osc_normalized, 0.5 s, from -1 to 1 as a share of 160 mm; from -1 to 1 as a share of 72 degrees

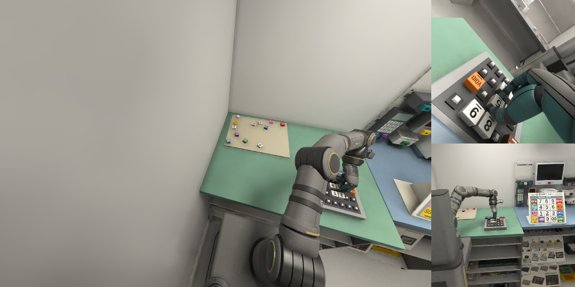R 394 -268 48, -6 3 -100, -100 0 6, 10, tips 14 25 104, 13 57 105, 6 38 53. Base. Camera 14 178 638, 62 17 -77, 26 -97 0

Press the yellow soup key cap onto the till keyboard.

[0.075, 0.113, 0.201, -0.002, 0.005, 0.106, 0.59, -0.001, -0.034, 0.001, 0.002, 0.008, 0.000, 0.000, -0.010, 0.035, 0.000, 0.000, 0.000]
